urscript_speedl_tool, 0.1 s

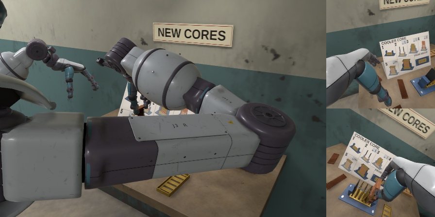R -86 354 884, -6 99 9, 56 -4 83, 20, tips 21 30 153, 22 87 155, 9 55 82. L -369 358 1109, 35 91 -24, -58 0 -82, 119, tips 21 14 152, 30 -130 154, 6 -130 154. Base. Camera 612, 0 38 93, 100 1 0

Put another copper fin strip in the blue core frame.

speedl(in_tool([-0.012, -0.005, 0.111, 0.03, 0.12, 0.09]), a=5) # right
rq_move(244) # right
set_thumb([0.000, 0.000, 0.000]) # right
set_index([0.000, 0.000, 0.000]) # right
set_middle([0.000, 0.000, 0.000]) # right
speedl(in_tool([0.000, 0.000, 0.000, 0.00, 0.00, 0.00]), a=5) # left
rq_move(0) # left
set_thumb([0.000, 0.000, 0.000]) # left
set_index([0.000, 0.000, 0.000]) # left
set_middle([0.000, 0.000, 0.000]) # left
set_base([0.000, 0.000, 0.00])
